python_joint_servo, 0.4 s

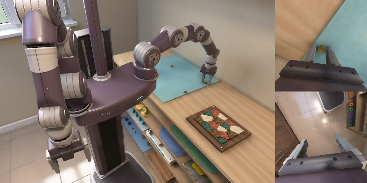R joints 32 -7 33 131 1 23 -17, 247 -301 1067, 0 0 -100, 26 96 0, 94. L joints 85 69 14 53 0 43 20, 102 709 883, 0 0 -100, -96 -27 0, 36. Torso joints 819. Base. Camera 680 -346 1645, -63 48 -60, 62 78 -2
right.servo_j([0.550, -0.122, 0.581, 2.284, 0.012, 0.402, -0.294])
right.gripper.move(0.094)
left.servo_j([1.491, 1.207, 0.251, 0.932, -0.001, 0.751, 0.356])
left.gripper.move(0.036)
torso.move(0.819)
base.move(0.000, 0.000, 0.000)

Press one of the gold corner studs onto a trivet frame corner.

right.servo_j([0.549, -0.122, 0.581, 2.284, 0.012, 0.402, -0.293])
left.servo_j([1.491, 1.212, 0.248, 0.927, -0.001, 0.755, 0.356])
left.gripper.move(0.015)
